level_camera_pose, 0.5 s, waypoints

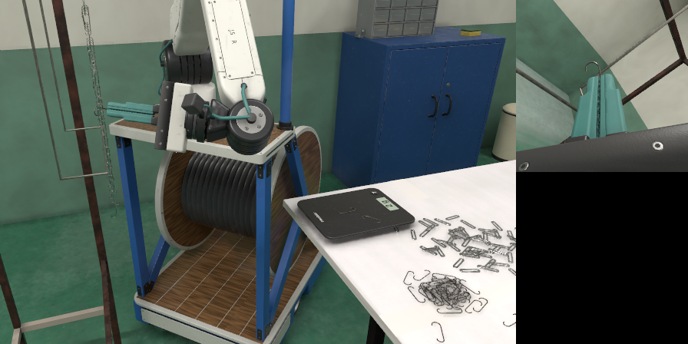R -235 231 719, -99 -14 -1, 12 -90 41, 1. Camera 535, 0 43 90, 100 0 0
R441558430401486499512410541001

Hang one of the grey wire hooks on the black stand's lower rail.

R440564430401486499512410541004
